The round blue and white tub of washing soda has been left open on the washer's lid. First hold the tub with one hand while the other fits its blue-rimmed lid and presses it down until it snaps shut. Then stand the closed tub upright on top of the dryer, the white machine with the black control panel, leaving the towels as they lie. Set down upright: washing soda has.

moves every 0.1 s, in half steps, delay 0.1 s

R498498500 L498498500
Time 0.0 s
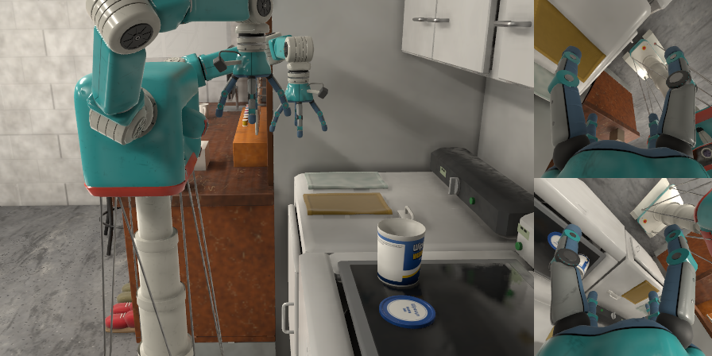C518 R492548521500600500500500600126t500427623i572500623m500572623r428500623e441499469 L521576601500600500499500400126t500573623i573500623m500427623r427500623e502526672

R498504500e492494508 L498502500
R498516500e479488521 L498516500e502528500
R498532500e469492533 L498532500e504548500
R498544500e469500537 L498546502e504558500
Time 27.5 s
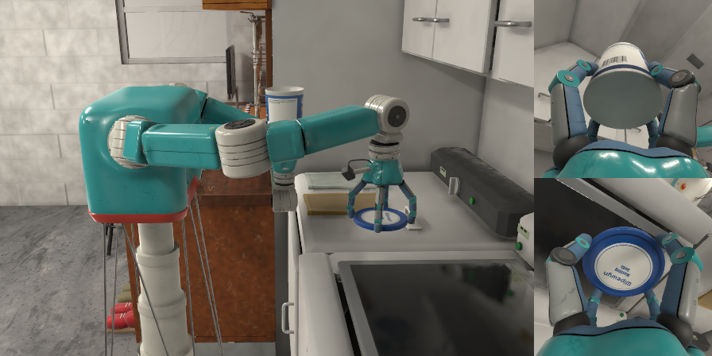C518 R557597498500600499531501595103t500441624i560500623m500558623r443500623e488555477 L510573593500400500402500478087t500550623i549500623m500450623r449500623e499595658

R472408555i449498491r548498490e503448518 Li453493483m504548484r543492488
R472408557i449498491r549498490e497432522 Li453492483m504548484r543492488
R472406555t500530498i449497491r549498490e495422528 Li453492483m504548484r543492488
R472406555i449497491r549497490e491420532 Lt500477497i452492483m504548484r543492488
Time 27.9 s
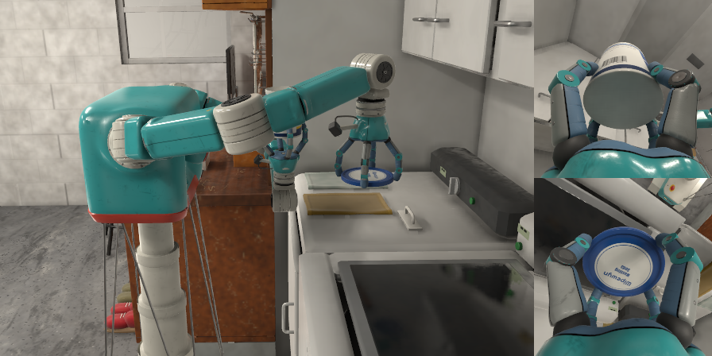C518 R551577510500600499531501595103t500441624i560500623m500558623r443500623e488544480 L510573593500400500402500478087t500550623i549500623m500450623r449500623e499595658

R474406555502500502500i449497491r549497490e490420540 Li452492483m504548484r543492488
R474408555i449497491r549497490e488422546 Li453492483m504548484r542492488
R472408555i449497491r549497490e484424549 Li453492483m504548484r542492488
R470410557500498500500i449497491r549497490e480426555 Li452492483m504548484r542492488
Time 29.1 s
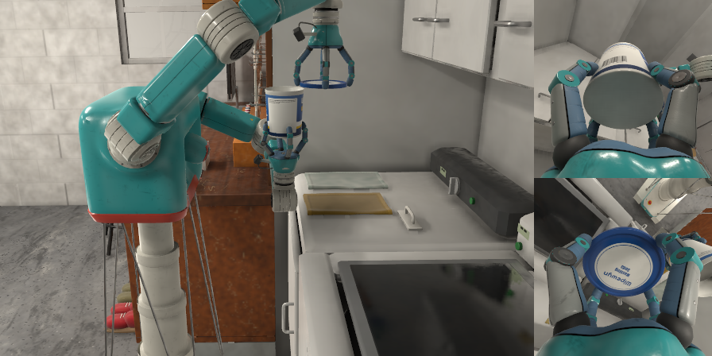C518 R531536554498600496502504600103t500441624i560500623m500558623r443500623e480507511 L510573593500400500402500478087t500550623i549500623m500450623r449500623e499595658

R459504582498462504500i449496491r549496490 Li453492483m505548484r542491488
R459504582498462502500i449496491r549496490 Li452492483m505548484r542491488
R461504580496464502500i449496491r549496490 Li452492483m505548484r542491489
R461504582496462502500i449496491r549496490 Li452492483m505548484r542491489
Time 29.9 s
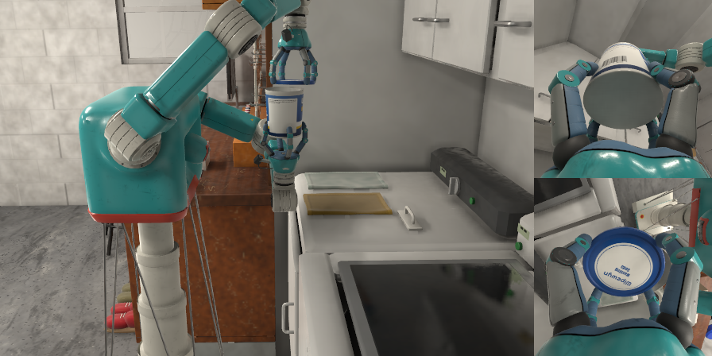C518 R516540588498599489448508585103t500441624i560500623m500558623r443500623e481507534 L510573593500400500402500478087t500550623i549500623m500450623r449500623e499595658

R481500535498484500500i449495491r549495490 Li452491483m505548484r542491489
R489498516i449495491r549495490 Li453491483m505548483r542491488
R494498504500498500500i449495491r549495490 Li453491483m505548483r542491488
Ri449495491r549495490 Li452491483m505548484r542491489
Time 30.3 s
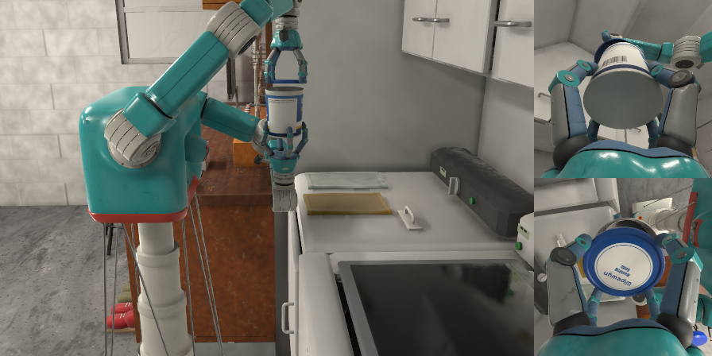C518 R512540596499599488438509578103t500441624i560500623m500558623r443500623e481507541 L510573593500400500402500478087t500550623i549500623m500450623r449500623e499595658

Ri449495491r549495490 Li452491483m505547485r541491489
Ri449495491m500453492r549495490 Li452491483m505547485r541491489
R496500498i449495491r549495490 Li452491483m505547484r541491488
R494502496i449495491r549495490 Li452491483m505548484r541491489
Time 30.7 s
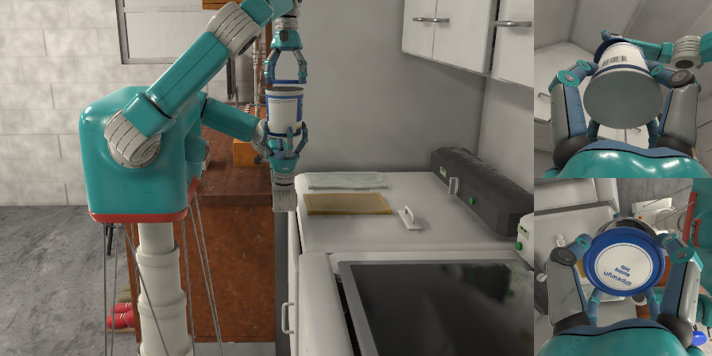C518 R512541596499599488438509578103t500441624i560500623m500558623r443500623e481507541 L510573593500400500402500478087t500550623i549500623m500450623r449500623e499595658

R494504494i449495491r549495490 Li452491483m505548484r541491489
R494504494i449495491r549495490 Li452491482m505547484r541491488
R494506496i449495491r549495490 Li452491483m505547485r541490489
R494506496i449495491r549495490 Li453491483m505547485r541490489
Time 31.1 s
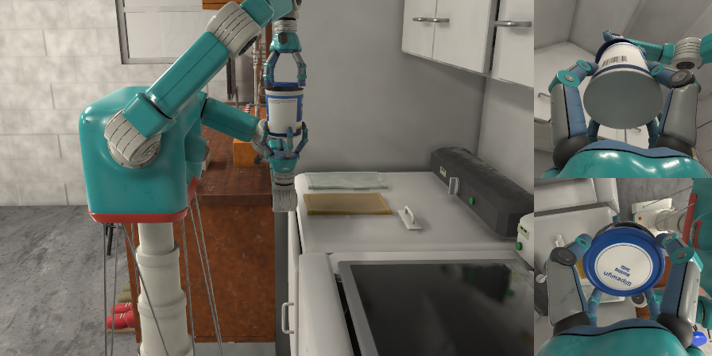C518 R511542595499599488438509578103t500441624i560500623m500558623r443500623e481507539 L510573593500400500402500478087t500550623i549500623m500450623r449500623e499595658

R494504492i449495491r549495490 Li453491483m505547484r541490489
R494500490i449495491r549495490 Li452491483m505548484r541490489
R496498490i449494491r549495490 Li452491482m505548484r541490488
R496498490i449494491r549494490 Li452491482m505547484r541490488
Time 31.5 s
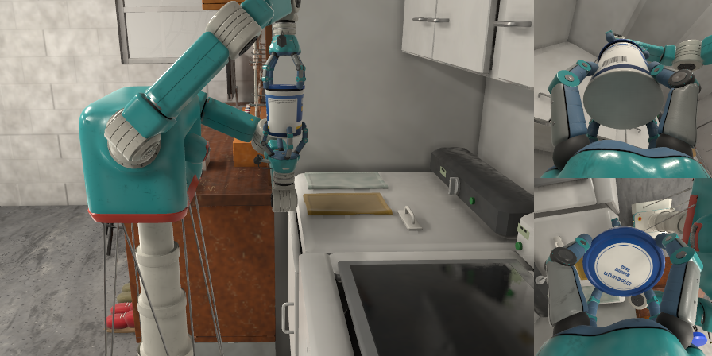C518 R511543594499599488438509578103t500441624i560500623m500558623r443500623e481507537 L510573593500400500402500478087t500550623i549500623m500450623r449500623e499595658

R496502492504500500500i449494491r549494490 Li453491483m505547485r541490489
R496504494508500500500i449494491r550494490 Li452491483m505547484r541490489
R496506496512500500500i449494491r550494490 Li452491482m505548484r541490489
R496508496512500500500i449494491r550494490 Lt501479497i452491482m505548484r541490489
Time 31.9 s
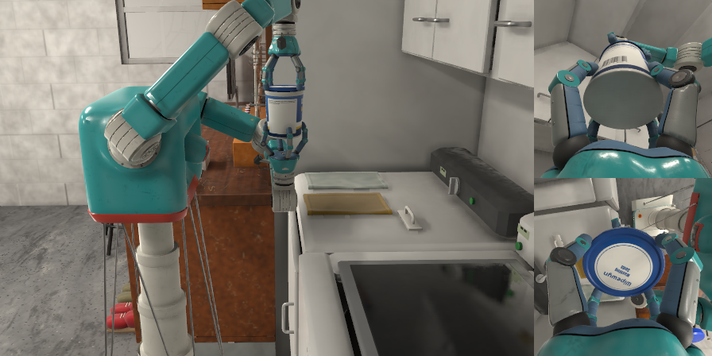C518 R511544593499600492438506578103t500441624i560500623m500558623r443500623e482507533 L510573593500400499402500478087t500550623i549500623m500450623r449500623e499595658

R496508498510500500500i449494491r550494490 Li452491483m505548484r541490489
R496510500508500500500t500531498i449494491r550494490 Li453491483m505548484r541490489
R496510500i449494491r550494490 Li453491483m505548483r541490489
R496510502500500500500i449494491r550494490 Li453490483m505548483r541490489
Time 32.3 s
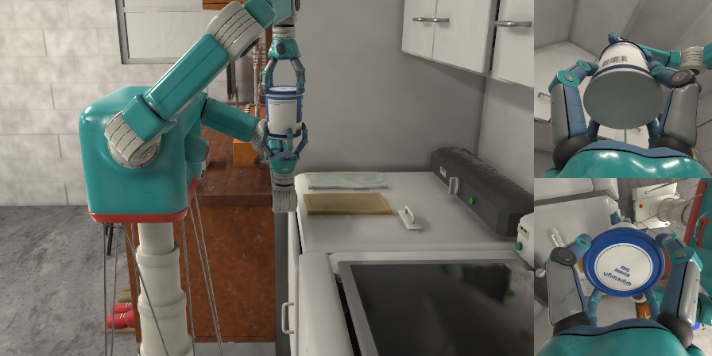C518 R511546593500600500438500578103t500441624i560500623m500558623r443500623e483507528 L510574593500400499402500478087t500550623i549500623m500450623r449500623e499595658

Ri449494491m500454493r550494490 Li453490483m506547484r541490489
Ri449494491r550494490 Li453490483m506546485r541490489
R498508500i449494491r550494490 Li453490483m506546485r541490489
Ri449494491r550494490 Li453490483m506547484r541490489
Rt500523500i460495496m500464497r539495495 Li453490483m506547484r541490489
R496502500t500508501i486498501m500488501r514498501 Li453490483m506546485r541490489
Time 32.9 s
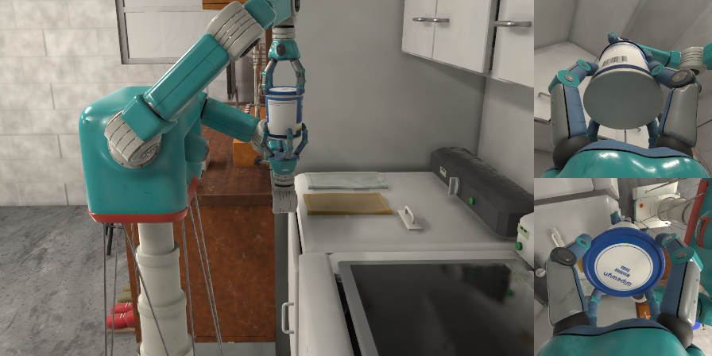C518 R511546593500600500438500578103t500441624i560500623m500558623r443500623e483507527 L510574593500400499402500478087t500550623i549500623m500450623r449500623e499595658

R496498498t500499500i501500500m500501500r499500500 Li453490483m506546485r541490489
R496494496t500498500i502500500m500502500r498500500 Lt501479498i453490483m506547485r541490489
R498490496t500497500i503500500m500503500r497500500 Li453490483m506547484r541490489
R498486498t500496500i504500500m500503500r497500500 Lt501479498i453490483m506547485r541490489
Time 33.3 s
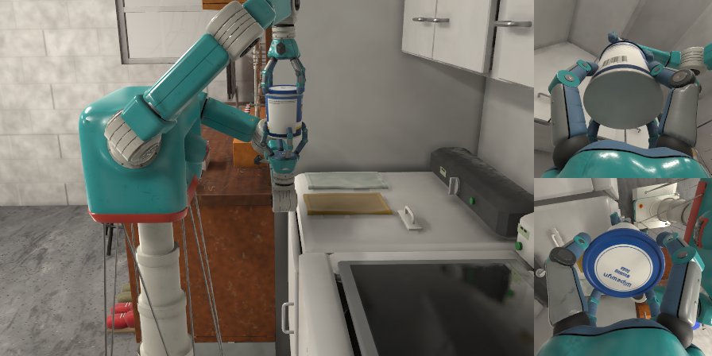C518 R511545592500600500438500578109t500439624i562500623m500561623r440500623e483507527 L510573593500400500402500478087t500550623i549500623m500450623r449500623e499595658

R496482500i502500501m500503501r496500501 Li453490483m506547485r541490489
R496480500r497500500 Li453490483m506547484r541489489
R496480500t500500499 Li453490483m506547484r541489489
Ri499500500m500499500 Li453490483m506547484r540489489
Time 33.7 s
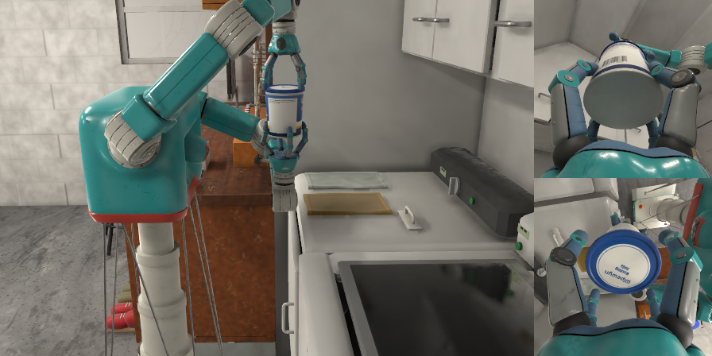C518 R511542592500600500438500578116t500435624i565500623m500565623r436500623e482507528 L510573593500400500403500478087t500550623i549500623m500450623r449500623e499595658

R496494500 Li453490483m506547485r540489489
R498496500 Li453490483m506547485r540489489
Li453490483m506547484r540489489
Rt500504500i496500500m500497500r505500500 Li453490483m506547484r540489489
Rt500512500i488500500m500489500r512500500 Li453490483m506547484r540489489
Ri488500500m500489500r512500500 Li453490483m506547485r540489489
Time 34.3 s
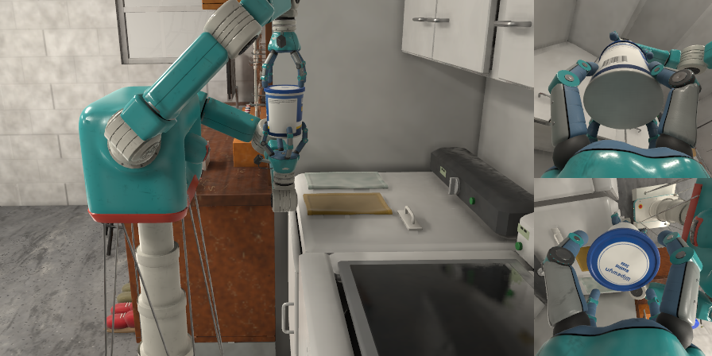C518 R511541592500600500438500578113t500437623i563500623m500563623r436500623e482506528 L510573593500400500403500478087t500550623i549500623m500450623r449500623e499595658

Rt500509500i490500500m500489500r505500500 Li453490483m506547485r540489489
Rt500505500m500496500r505500500 Li453490483m506547484r540489489
Rt500499500i498500500m500499500r503500500 Li453490483m506547484r540489489
Rt500502501i486500500m500487500r516500500 Li453490483m506547484r540489489
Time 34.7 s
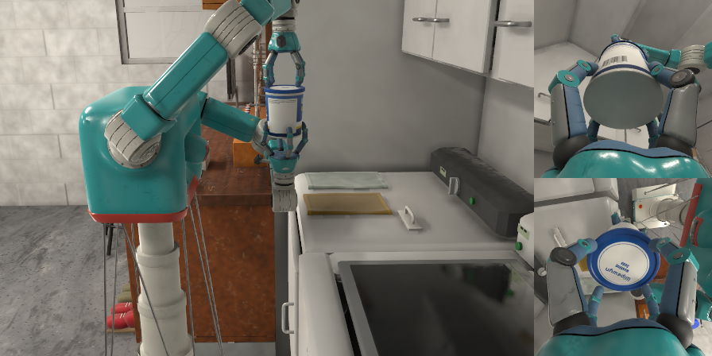C518 R511541592500600500438500578089t500449623i551500623m500552623r446500623e482506528 L510573593500400500402500478087t500550623i549500623m500450623r449500623e499595658

Rt500498500i499500500m500498500r502500500 Lt501479498i453490483m506547485r540489489
Rt500504500i493500500m500493500r508500500 Lt501479498i453490483m506547485r540489489
Rt500501500i505500500m500504500r495500500 Li453490483m506547484r540489489
R496498500 Li453490483m506547484r540489489
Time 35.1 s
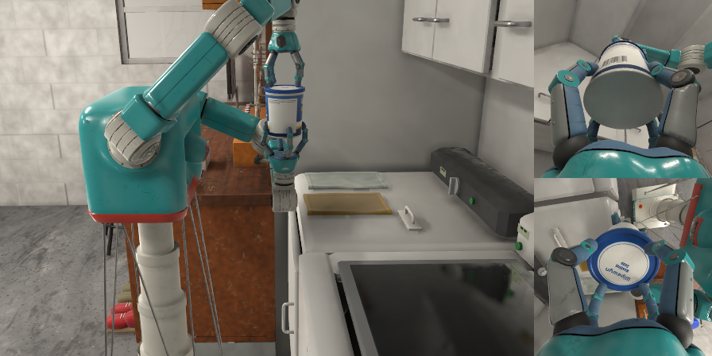C518 R511541592500600500438500578082t500450623i545500623m500546624r455500623e482506528 L510573593500400500402500478087t500550623i549500623m500450623r449500623e499595658

R494504502 Lt501480498i453490483m506547485r540489490
R494512502 L498492500t501480498i453490483m506547485r540489490
R496518500 L498484500t501480498i453490483m506547485r540489490
R496522500i501500500 L498472500i453489483m506547484r540489489e500502512
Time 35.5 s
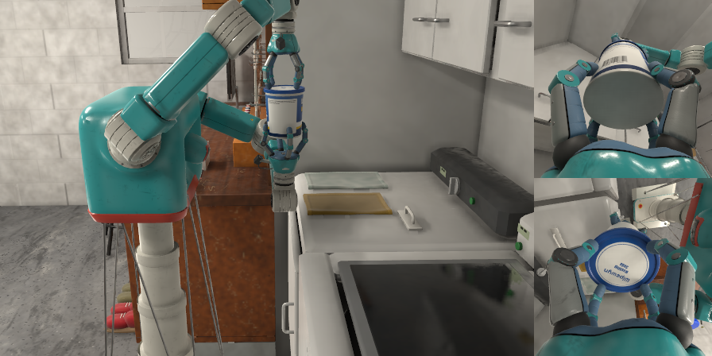C518 R510542592500600500438500578085t500450624i549500623m500549623r451500623e482506528 L510573593500400500402500478087t500550623i549500623m500450623r449500623e499595658

R496530500m500501500 L496462500t500471495i455500486m500546486r546500486e503500514
R496538502i502500500 L496456500e504492512
R498540500t500501500 L498456498e506484508
Rt500501500i502500501m500502501 L498456498
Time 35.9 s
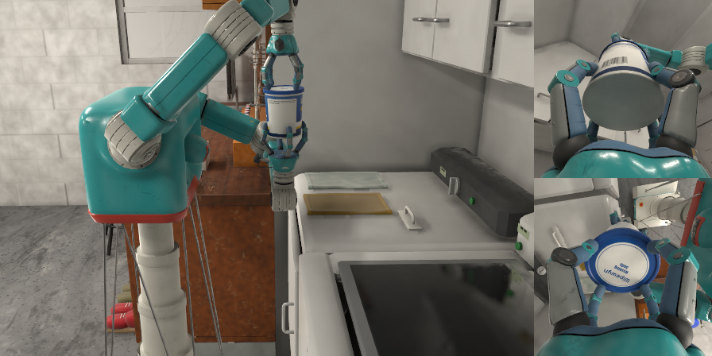C518 R510543592501600501438500578086t500450623i549500622m500549623r451500622e482507527 L510572593501400499402500478087t500550623i549500622m500450623r449500622e498597660

hold
R498498500500500500500 L498498500500500500500
Ri502500502
Rr499500501
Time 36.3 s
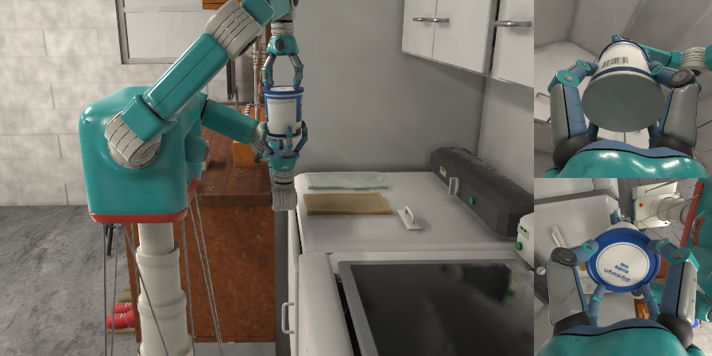C518 R510542592501600501437500578086t500450623i550500623m500550623r450500623e482507527 L510572593500400500402500479087t500550623i549500623m500450623r449500622e498598660

Ri499500500m500499500
R496500500
R496498500t500491500i509500500m500508500r490500500 L498496500
R498494500498502500500t500482500i521500499m500517500r479500499 L500498500498498500500
Rt500485501i525500498m500517500r476500498 L500498500e494512498
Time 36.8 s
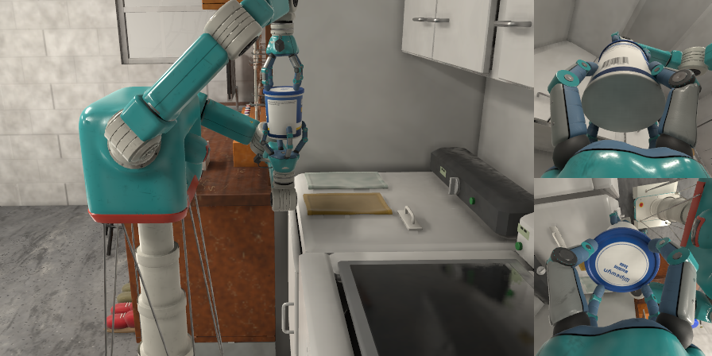C518 R510543592501600501437500578094t500446623i554500624m500554624r446500624e482507527 L510572593501400499402500478087t500550623i549500623m500450623r449500622e498598660

R498494502t500490500i512500499m500511499r486500498 L498498500500498498500
Rt500496500i502500500r498500500
Ri497500501r503500501 L498496500500500500500
Rr503500501
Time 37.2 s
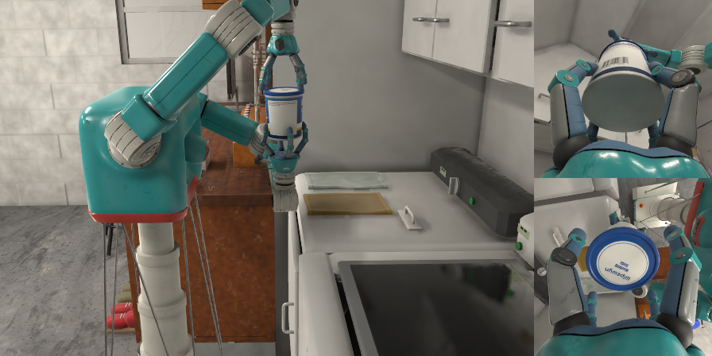C518 R510543592501600500438500579122t500432624i571500623m500568623r428500623e482506528 L510573593500400500403500477087t500550623i549500623m500450623r449500622e497599660

Rt500499499i498500500
R496502500
R496512500r501500500
R498522498
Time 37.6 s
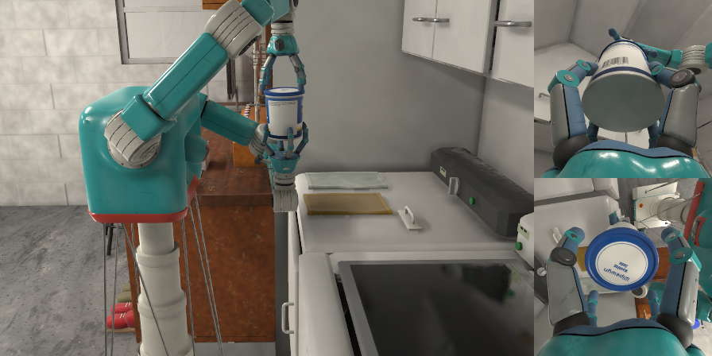C518 R510543593501600500438500578123t500431623i568500623m500568623r431500623e482506528 L510573593500400500403500477087t500550623i549500623m500450623r449500622e497599660

R498526498
R498524500
R496522500
R496516500
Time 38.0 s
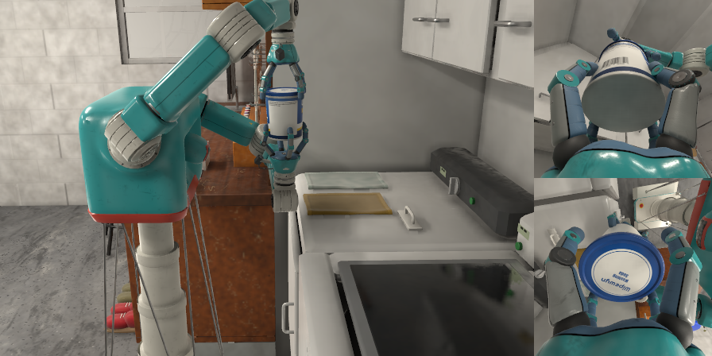C518 R510549592501600500438500579123t500431623i568500623m500568623r431500623e483508526 L510573593500400500403500477087t500550623i549500623m500450623r449500622e497599660

hold
hold
hold
Rt500509500i491500500m500491500r508500500
Rt500512500i488500500m500488500r512500500
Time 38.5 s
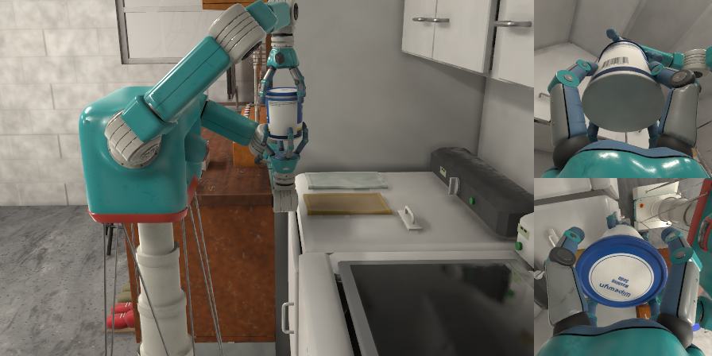C518 R510551592501600500438500579123t500431623i568500623m500568623r432500623e484509525 L510573593500400500403500477087t500550623i549500623m500450623r449500622e497599660

Rt500511500i488500500m500488500r511500500
Rt500507500i488500500m500488500r498500500
R496498500i488500500m500499500r496500500
Rt500499501i494500501m500492501r510500501
Rt500506502i487500501m500482501r522500501
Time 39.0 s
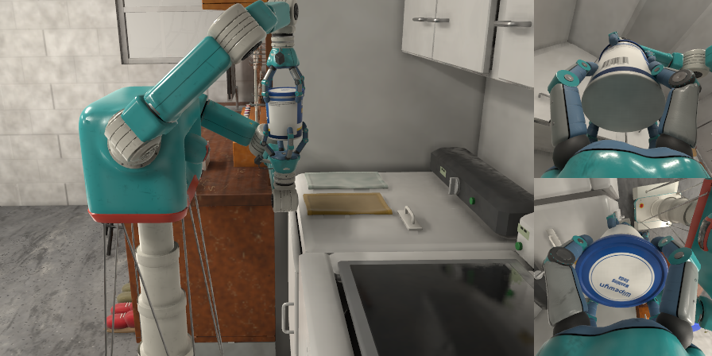C518 R510551592501600500438500579101t500442623i554500623m500557623r437500623e484509525 L510573593500400500403500477087t500550623i549500623m500450623r449500622e497599660

Rt500514502i480500499m500473499r528500499
Ri478500499m500475499r522500500
hold
R498494500
R498488500500500500500t500513501i479499499r521499500
R496486500
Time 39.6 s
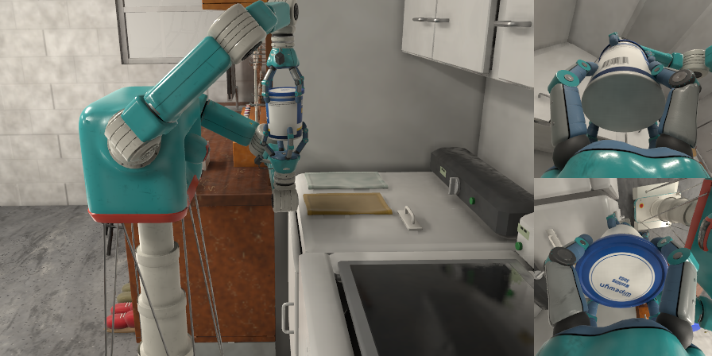C518 R510551592500600500438500578100t500442624i553500623m500555623r443500623e484509526 L510573593500400500403500478087t500550623i549500623m500450623r449500622e497599660

R496488500
hold
Ri479499499m501476499r521499500
Ri479498499m501476499r521498500
R496492500500500500500i479498499m502476499r521498500 Lt500485499i475500497m500525497r525500497
Ri479498499m502476499r521498500 Lt500501500i500500501m500500501r500500501
Ri479498499m502476499r521498500 Lt500501500i501500500m500499500r499500500
Ri479498499m502476499r521498500 Lt500502500i502500500m500498500r498500500
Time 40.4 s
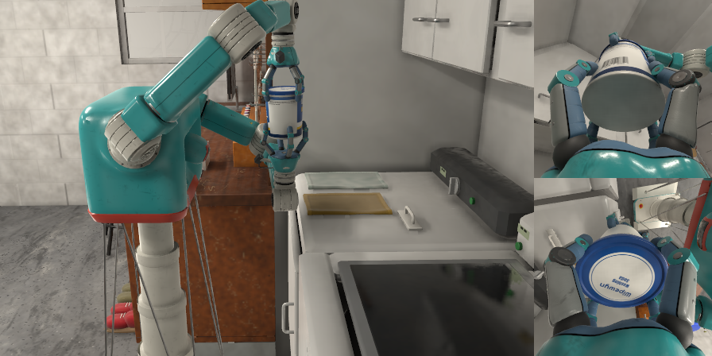C518 R510550592500600500438500578100t500442624i553500623m500555623r443500623e484509526 L510572593500400500403500477090t500552623i551500623m500449623r448500623e497599660

Ri479498499m502476499r521498500 Lt500503500i503500500m500497500r497500500
Ri479497499m502476499r521497500 Lt500507500i507500500m500493500r493500500
Ri479497499m503476499r521497500 Lt500515500i515500500m500485500r486500500
Rt501512501i479497499m503476499r521497500 Lt500512500i516500500m500485500r486500500
Ri479497499m503476499r521497500 Lt500508500
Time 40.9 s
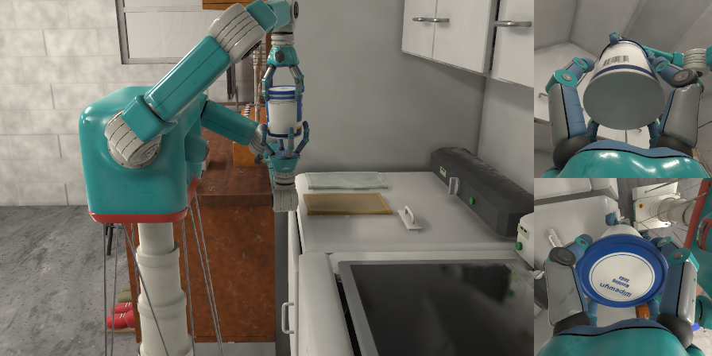C518 R510550592500600500438500578100t500442624i553500623m500555623r443500623e484508526 L510573593500400500403500477106t500560623i558500623m500441624r440500623e497599660

R498494500i479497499m503476499r521497500 Lt500504500
Ri479497499m503476499r521497500
Ri479497499m504476499r521497500
Rt501513501i478497499m504476499r521497500
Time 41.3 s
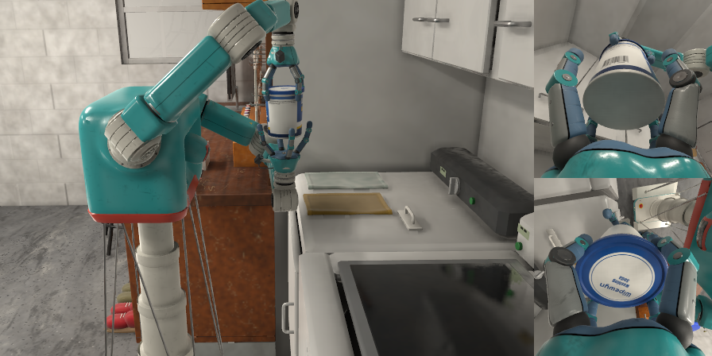C518 R510550592500600500438500578100t500442624i553500623m500555623r443500623e484509526 L510573593500400500403500477126t500570623i570500623m500430623r430500623e497599660

Rt501513501i478496499m504476499r521496500
R496488500t501512501i478496499m504476499r521496500 L496504500
R496478500t501512501i478496499m504476499r520496500 L496516500e488526500
R500464500t501512501i478496499m504476499r520496500 L496526500e480542501
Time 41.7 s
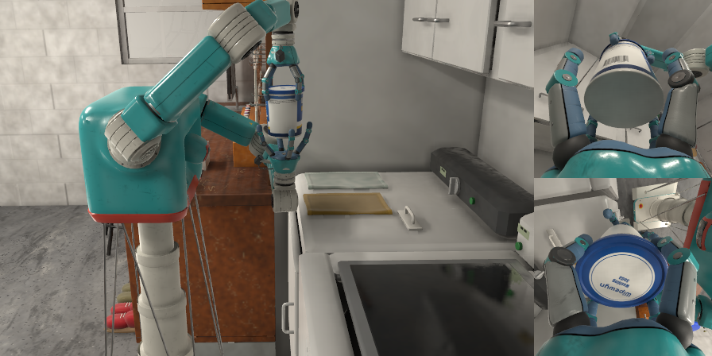C518 R510549592500600500438500578100t500442624i553500623m500555623r443500623e484508526 L510574593500400500403500477126t500570623i570500623m500430623r430500623e497599660

R506456500t501512501i478496498m504477499r520496500 L498530500e476544497
R526454495t501512501i478496498m504477499r520496500 L496524508500498500500e476538507
R554462488t501512501i478496498m504477499r520496500 L493512524500492500500e479534529
R575480485t501512501i478496498m504477499r520496500 L490500544500488500500e478534553
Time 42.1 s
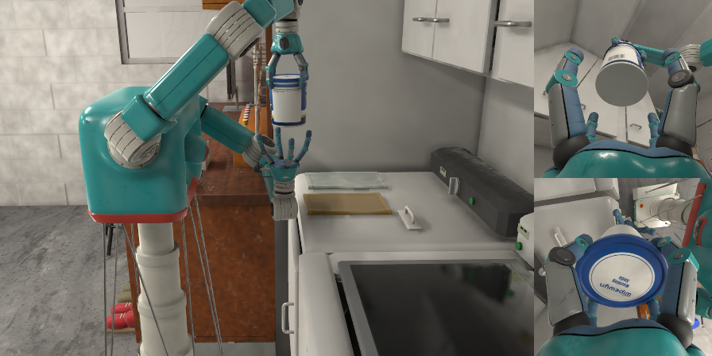C518 R514541591500600500438500578100t500442624i553500623m500555623r443500623e482507529 L510580594500400500403500476126t500570623i570500623m500430623r430500623e493608660

R586498487t501512501i477496498m505477499r520496500 L486496563500484500500e475532569
R582522487t501512501i477496498m505477499r520496500 L481496577500478498500
R566546488500500498500t501512501i477496498m505477499r520496500 L477498587500476498500
R552564488t501512501i477496498m505477499r520496500 L476498593500474500500
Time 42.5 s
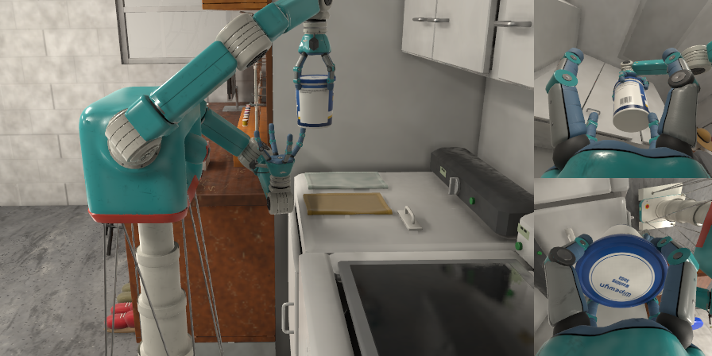C518 R532544589499600500438500578100t500442624i553500623m500555623r443500623e487513536 L507580608500400500407500463126t500570623i570500623m500430623r430500623e488614674

R544574490t501512501i477495498m505478499r520495500 L476496593500474500500
R540576492t501512501i477495498m505478499r519495500 L478496593500474498500e469492587
R540576492t501512501i477495498m505478499r519495500 L478498593500476498500e465490581
R538578493t501512501i477495498m505478499r519495500 L479498587500478498500e449502574
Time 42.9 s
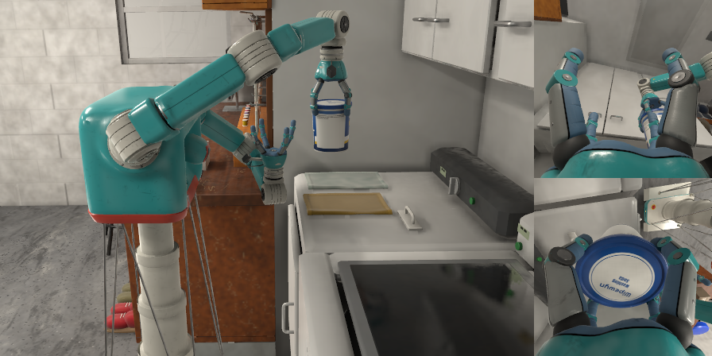C518 R542561587500600500438500578100t500442624i553500623m500555623r443500623e493522535 L503580628500400500416500446126t500570623i570500623m500430623r430500623e481614693

R534578493500504498500t501512501i477495498m505478499r519495500 L481496573500480498500e448506560
R526580493500508500500t501512501i477495498m505478499r519495501 L484498557500484500500e464498545
R522584493500512500500t501512501i476495498m505478499r519495501 L488498543500488500500
R518584497500516500500t501512501i477495498m505478499r519495501 L493496526500492500500
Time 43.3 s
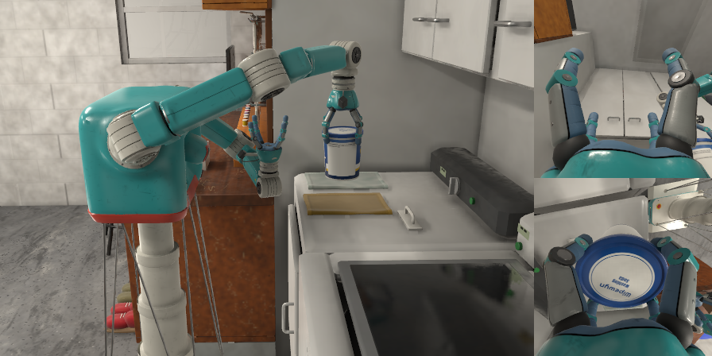C518 R549580585500600500441500581100t500442623i553500623m500555623r443500623e497531535 L500580643501400500424500435126t500570623i570500623m500430623r430500623e472614707

R514584497500520498500t501512501i476495498m506478499r519495501
R512586498500520498500t501512501i476495498m506479499r519495501 L496498502
R512584496502518500500t501512501i476495498m506479499r519495500
R510580498502514500500t501512501i477495498m506479499r519494500
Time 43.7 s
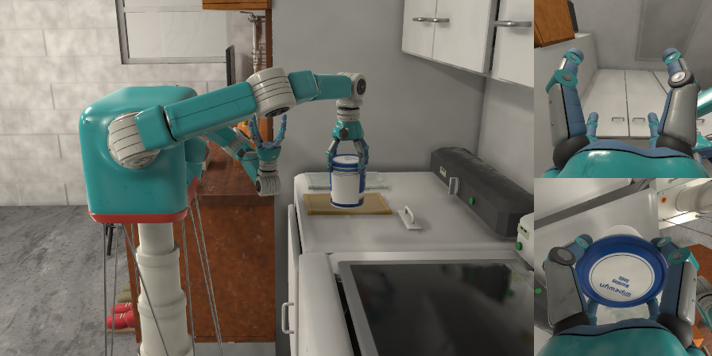C518 R553600584500600499453501588100t500442623i553500623m500555623r442500623e501541534 L499580645501400500425500433126t500570623i570500623m500430623r430500623e470613710

R504576500500508500500t501512501i477495498m506479499r519494500
R500562500t501512501i477494498m506479499r518494501
R498544500500502498500t501512501i477494498m506479499r518494501
R498526500t501512501i477494498m506479499r518494501
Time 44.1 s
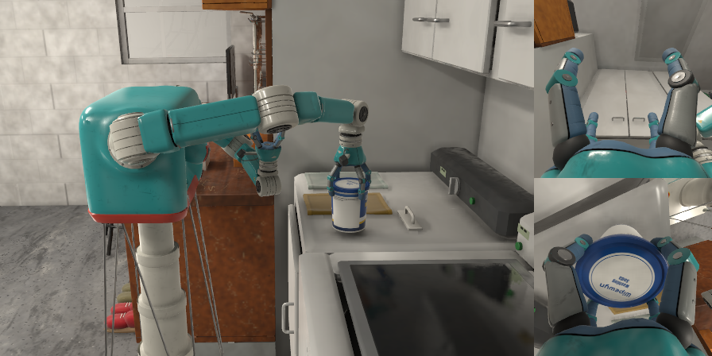C518 R555616584500600500458500591100t500442623i553500623m500555623r443500623e503550535 L499580645501400500425500433126t500570623i570500623m500430623r430500623e470613710

R496516500t501512501i476494498m506479499r518494501
R496512500t501512501i476494498m506479500r518494501
R496510500t501512501i476494498m506480500r518494501
R496510500t501512501i475494498m506480500r518494501
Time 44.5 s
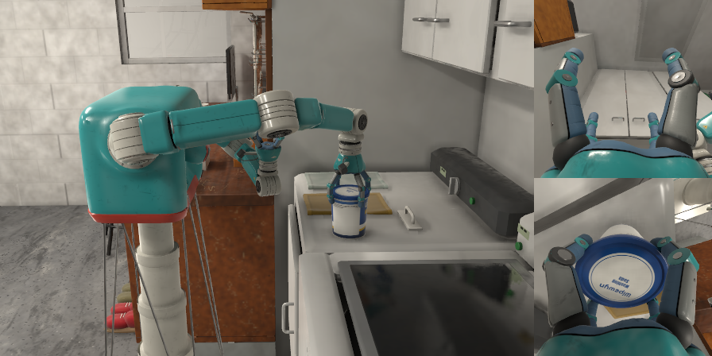C518 R555620584501600500458500591100t500442623i552500623m500555623r442500623e504553534 L499580645501400500425500433126t500570623i570500623m500430623r430500623e470613710

Rt501512501i476494498m506480500r518494501
Rt501512501i476494498m506480500r518494501
Rt501512501i476494498m506480500r518494501
Rt501512501i476494498m507480500r518493501
Rt501506501i488497500m503490501r509497501
R496504500t500500501i500500501m500500501r500500501
R496500500t500499500i501500500m500501500r499500500
Rt500498500i502500500m500502500r498500500
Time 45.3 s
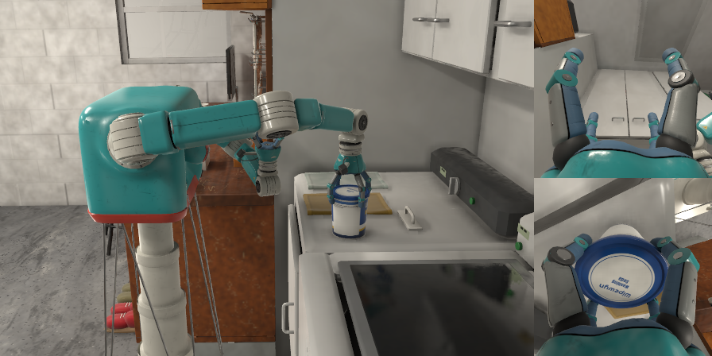C518 R555620584500600500458500591102t500440623i553500623m500556623r441500623e504553535 L499580645501400500425500433126t500570623i570500623m500430623r430500623e470613710

Rt500497500i503500500m500503500r497500500
Rt500494500i512500500m500508500r493500500
Rt500490500i518500500m500515500r487500500
Rt500491500r488500500
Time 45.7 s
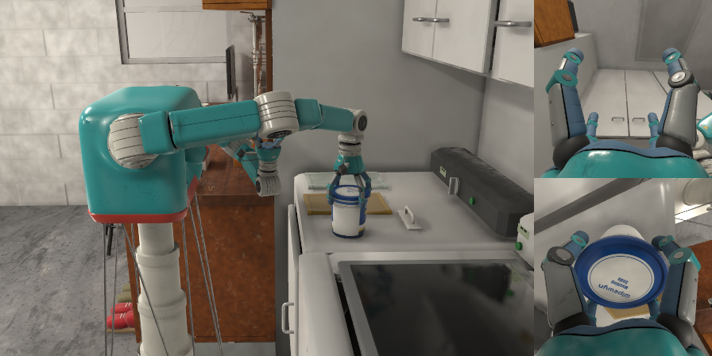C518 R555621584500600500458500591111t500435623i558500624m500560624r436500623e504553535 L499580645501400500425500433126t500570623i570500623m500430623r430500623e470613710

R498486500r495500500
R498464500t500499500
R498438500
R496414498r501500500
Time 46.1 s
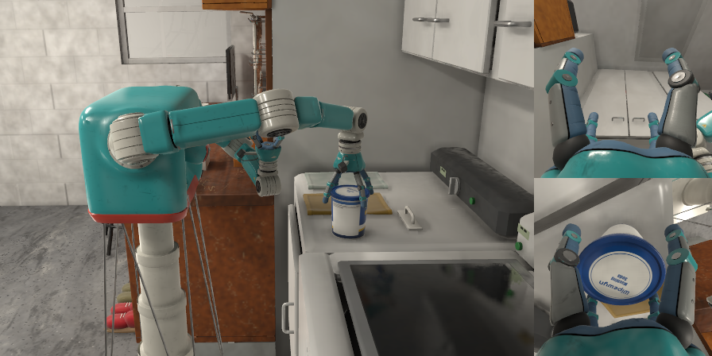C518 R555618584500600500458500591126t500427623i573500623m500573623r426500623e503551534 L499580645501400500425500433126t500570623i570500623m500430623r430500623e470613710

R480406491
R455412480
R437424470
R431434469500500502500
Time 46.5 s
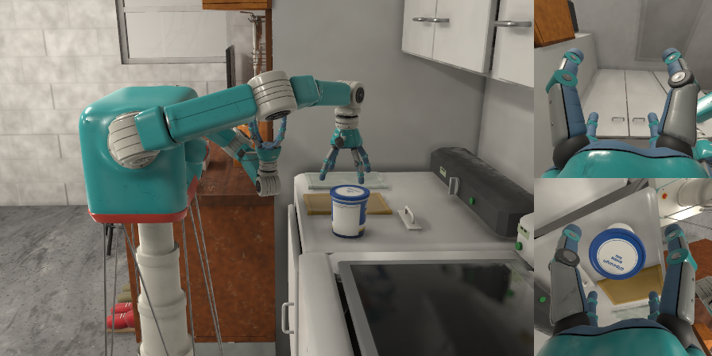C518 R551600582501600500458501591126t500427623i573500623m500573623r427500623e501540529 L499580645501400500425500433126t500570623i570500623m500430623r430500623e470613710

R437448472
R453462480
R469478487
hold
